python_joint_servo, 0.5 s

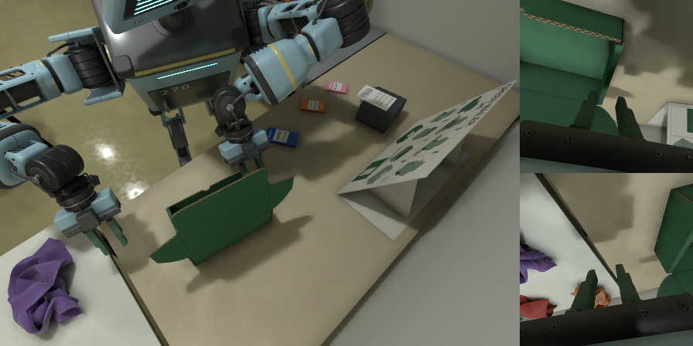R joints 148 64 -112 120 75 -63 50, 554 -291 112, 50 9 -86, -18 98 0, 30. L joints 153 20 -113 117 78 -75 109, 516 71 115, 49 8 -87, -18 98 -1, 30. Torso joints 277. Base. Camera 885 -44 714, -53 18 -83, 36 93 -3
right.servo_j([2.589, 1.120, -1.961, 2.099, 1.311, -1.097, 0.869])
right.gripper.move(0.030)
left.servo_j([2.666, 0.350, -1.971, 2.042, 1.364, -1.303, 1.899])
left.gripper.move(0.030)
torso.move(0.277)
base.move(0.000, 0.000, 0.000)

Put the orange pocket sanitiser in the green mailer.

right.servo_j([2.589, 1.119, -1.962, 2.098, 1.310, -1.097, 0.871])
left.servo_j([2.666, 0.347, -1.971, 2.040, 1.365, -1.304, 1.899])
base.move(-0.002, -0.021, 0.050)
